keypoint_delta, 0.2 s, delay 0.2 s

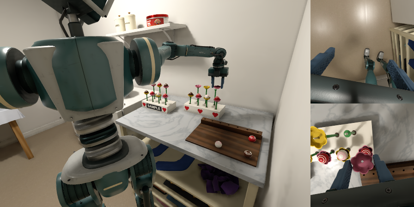R 389 285 917, 7 99 9, 82 0 -57, 45. L -699 239 779, 0 100 0, 92 0 38, 110. Base. Camera 508, -3 38 92, 100 8 0

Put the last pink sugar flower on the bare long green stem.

R523491565510500503496500500 L500500500 B500500500
